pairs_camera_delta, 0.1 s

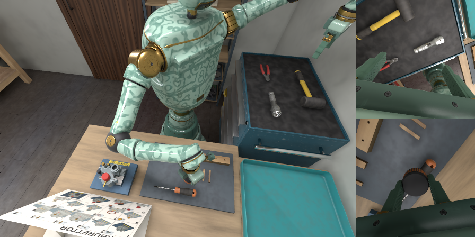R 47 249 725, 2 61 79, 58 64 -50, 46. L 596 -284 701, 0 60 80, -75 53 -40, 110. Base. Camera 867, 0 -60 -80

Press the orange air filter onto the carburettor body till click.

R: position x=-52 y=-16 z=-7 rotation rx=+0.6 ry=-0.3 rz=+0.2 grip=-2 | L: position x=+0 y=+0 z=+0 | base forward=+0 left=+0 turn_left=+0.0
